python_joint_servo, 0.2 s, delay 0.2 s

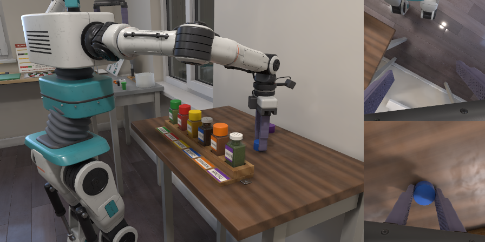R joints 44 92 -58 89 -88 75 43, 350 -588 23, 0 0 -100, -72 -69 0, 42. L joints 130 38 -85 109 -49 106 -84, 315 140 358, 0 0 -100, -30 95 0, 128. Torso joints 390. Base. Camera -468 -1007 412, 69 65 -33, 68 -73 -2
right.servo_j([0.759, 1.604, -1.017, 1.545, -1.539, 1.317, 0.754])
right.gripper.move(0.042)
left.servo_j([2.276, 0.663, -1.480, 1.905, -0.849, 1.847, -1.464])
left.gripper.move(0.128)
torso.move(0.390)
base.move(0.000, 0.000, 0.000)

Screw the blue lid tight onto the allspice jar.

right.servo_j([0.818, 1.728, -1.000, 1.711, -1.491, 1.382, 0.195])
right.gripper.move(0.036)
